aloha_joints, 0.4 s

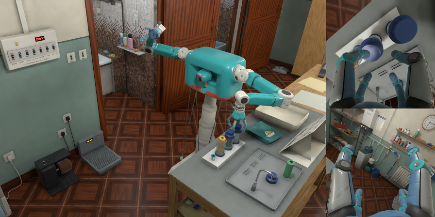R joints 45 82 15 130 -102 63 -32, 414 -292 1446, 90 44 -7, 39 -86 -33, 126, tips 0 -73 123, 72 0 123, 0 72 123, -72 0 123. L joints 17 83 -11 122 -92 98 -130, 337 432 1024, -1 -1 -100, -98 -21 1, 61, tips 0 38 123, 37 0 123, 0 -37 123, -37 0 123. Torso joints 514. Base. Camera 1658 1071 1996, -61 -60 -52, -71 71 2
[0.299, 1.443, -0.188, 2.121, -1.609, 1.705, -2.264, 0.48, 0.000, 0.038, 0.123, 0.037, 0.000, 0.123, 0.000, -0.037, 0.123, -0.037, 0.000, 0.123, 0.790, 1.434, 0.264, 2.263, -1.782, 1.096, -0.559, 1.00, 0.000, -0.073, 0.123, 0.072, 0.000, 0.123, 0.000, 0.072, 0.123, -0.072, 0.000, 0.123, 0.514, 0.000, 0.000, 0.000]

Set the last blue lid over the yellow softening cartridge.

[-0.261, 1.533, 0.234, 2.054, -1.593, 1.562, -2.290, 0.54, 0.000, 0.040, 0.123, 0.041, 0.000, 0.123, 0.000, -0.041, 0.123, -0.041, 0.000, 0.123, 0.785, 1.432, 0.265, 2.266, -1.785, 1.095, -0.559, 1.00, 0.000, -0.073, 0.123, 0.072, 0.000, 0.123, 0.000, 0.072, 0.123, -0.072, 0.000, 0.123, 0.515, 0.000, 0.000, 0.000]
